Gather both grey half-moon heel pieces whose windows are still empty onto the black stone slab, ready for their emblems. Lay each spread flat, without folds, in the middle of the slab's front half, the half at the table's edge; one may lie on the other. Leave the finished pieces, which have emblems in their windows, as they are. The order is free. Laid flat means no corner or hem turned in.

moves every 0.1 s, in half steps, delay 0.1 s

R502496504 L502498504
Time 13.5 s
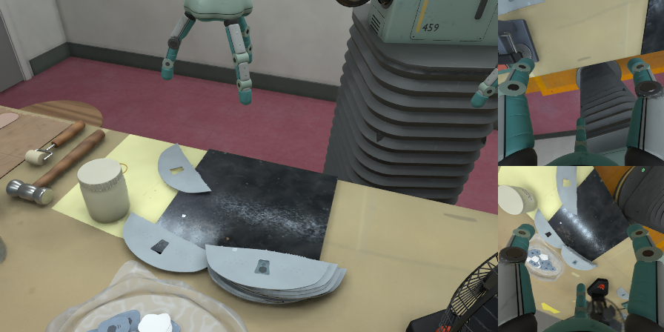C538 R489566393500600500600500499142t500418647i571541647m429541647e480500464 L605567378500600500400500501142t500582647i571459647m429459647e673519394

R501496503
R496498507
R485498514499502502500
R473500524 L502496501
R461502533e482522529
R451508541499502502500e475534536
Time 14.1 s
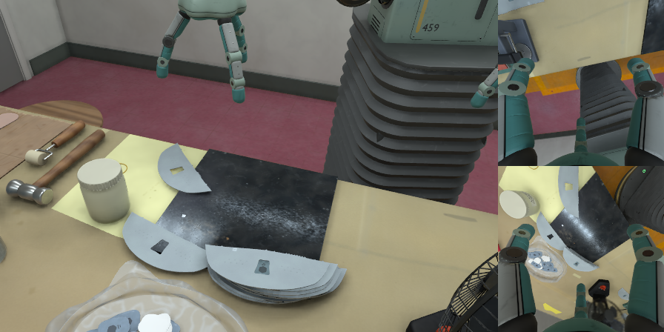C538 R486566396500600500600500498142t500418647i571541647m429541647e479501466 L605567378500600500400500501142t500582647i571459647m429459647e673519394

R444516546e469546542
R441524552e468552544
R443532553500500500500e467560546
R448540551501498498500e467570541
R457550547501494498500e469580535
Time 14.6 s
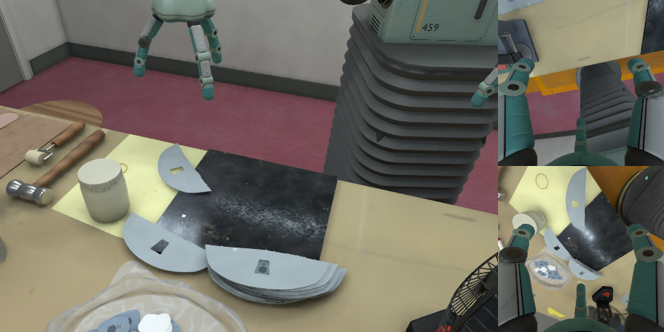C538 R472572406500600499600500498142t500418647i571541647m429541647e472513478 L605567378500600500400500501142t500582647i571459647m429459647e673519394

R468558540502492497500e471588527
R479564529502488497500e474592513
R491566516502486497500e478592502
R502564504503484499500e483594490
R514560492503480499500e487592479
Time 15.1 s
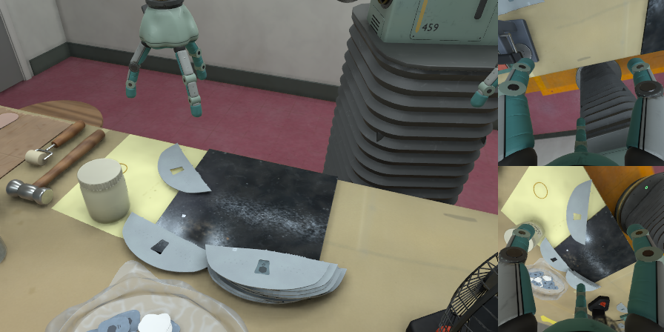C538 R468584411503600500600497505142t500418647i571541647m429541647e467528482 L605567378500600500400500501142t500582647i571459647m429459647e673519394

R524554482503478499500e491588463
R529546473500476500500
R533536466499478502500e498572455
R534528464498478503500e502560451 Le496500500
R535520462498480503500e505552450
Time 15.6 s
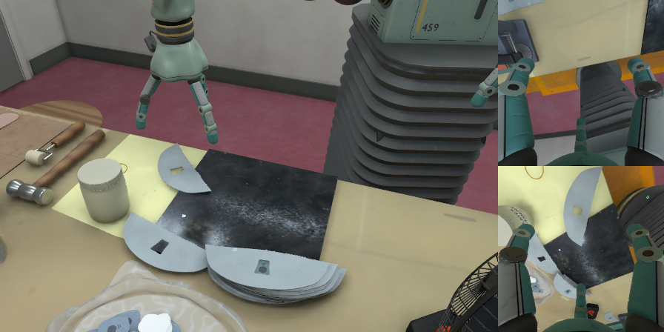C538 R472595406503600501598497521142t500418647i571541647m429541647e465545476 L605567378500600500400500501142t500582647i571459647m429459647e673519394

R533512466498482503500e506538448
R529506468498484503500e507530456
R522502478498488503500
R515500486499492502500
hold
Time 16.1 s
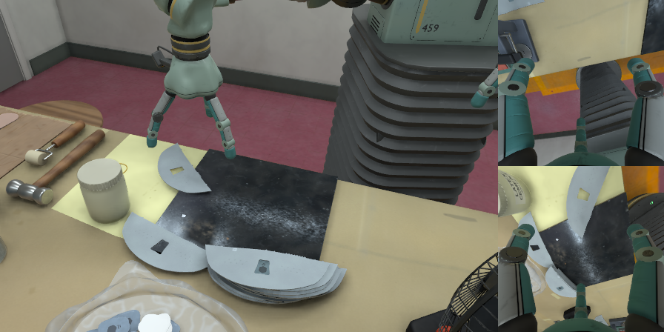C538 R478598399500600500595500532142t500418647i571541647m429541647e466553467 L605567378500600500400500501142t500582647i571459647m429459647e673519394

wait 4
R503496502
R504494505
hold
hold
hold
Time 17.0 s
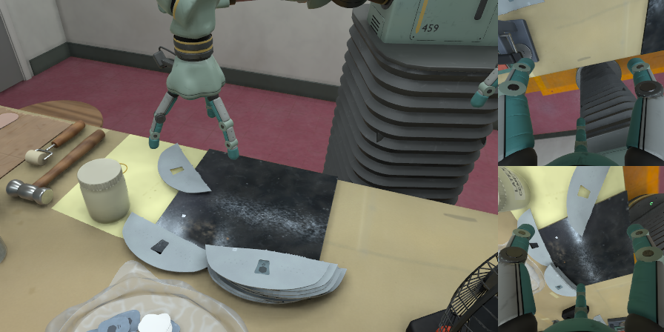C538 R479598398501600500594499533142t500418647i571541647m429541647e467553466 L605567378500600500400500501142t500582647i571459647m429459647e672519394

R501498503t500501500i499500500m501500500
R495506504499496502500t500509500i492496500m508496500
R489518507499494502500t500512500i490494500m510494500
R485534510499492502500t500511500i491494500m509494500
R484548512500490500500t500508499i491495499m509495499
R487560511500488500500t500506500i491495500m509495500
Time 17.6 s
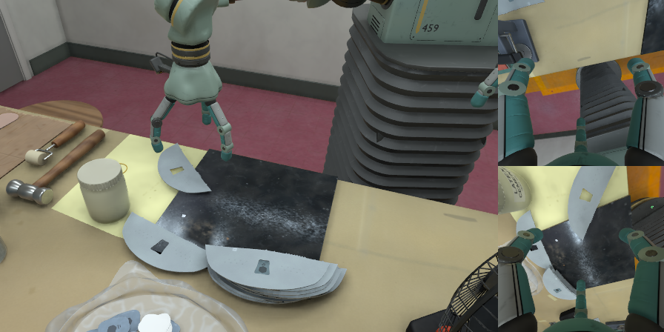C538 R476603399500600500593500537119t500432647i559534647m441534647e466553469 L605567378500600500400500501142t500582647i571459647m429459647e672519394

R491566508500486500500t500505500i491495500m509495500
R494566506500486500500t500506500i490494500m510494500
R497560505499488502500t500507500i490494500m510494500
R498546503499490502500t500508500i490494500m510494500
R500532504499492502500t500508500i490494500m510494500
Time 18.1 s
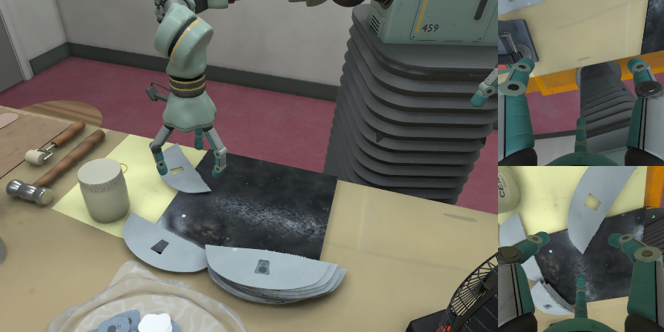C538 R475616400500600500589500545093t500441647i545526647m455526647e466554470 L605567378500600500400500501142t500582647i571459647m429459647e673519394

R501516503t500508500i490494500m510494500
Rt500508500i490494500m510494500
Rt500508500i489494500m511494500
Rt500511500i489494500m511494500
Rt500512500i489494500m511494500
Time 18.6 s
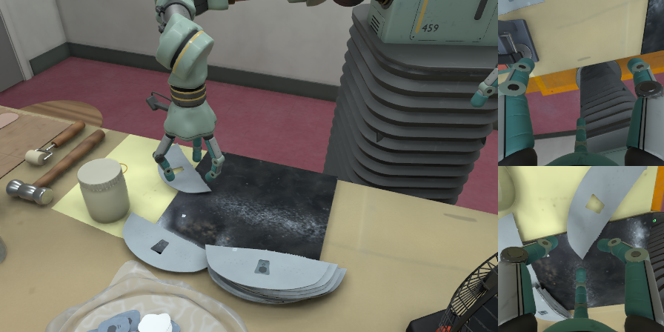C538 R474619400499600500588501548062t500454647i530518647m470518647e466554470 L605567378500600500400500501142t500582647i571459647m429459647e673519394

Rt500512500i489494500m511494500
Rt500512500i495497500m505497500
Rt500512500i496497500m504497500
Rt500512500
Rt500508497i487492494m513492494
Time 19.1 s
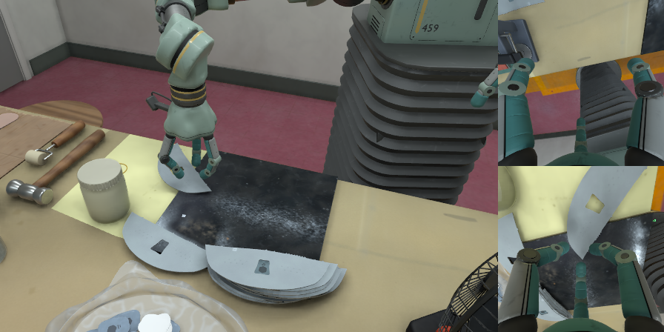C538 R474619400499600500588501548032t500473647i520511647m480511647e466554470 L605567378500600500400500501142t500582647i571459647m429459647e673519394

Rt500503500i499500500m501500500
R501504503t500501500
R500518504i505503502m495503502
R499534506500498500500
R501542507
